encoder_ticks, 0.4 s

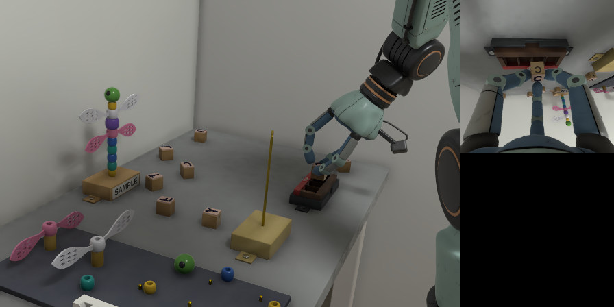R joints 62 6 136 -116 -46 0, 257 -241 66, 49 16 -86, 29 90 33, 18, tips 0 -19 146, 16 10 146, -11 7 143. Torso joints 148. Base. Camera -33 668 407, 43 -84 -34, -87 -48 7
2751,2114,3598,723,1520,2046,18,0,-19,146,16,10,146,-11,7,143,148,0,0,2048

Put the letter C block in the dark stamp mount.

2738,2122,3610,753,1533,2030,3,0,-14,144,11,3,143,-11,6,144,148,0,0,2048
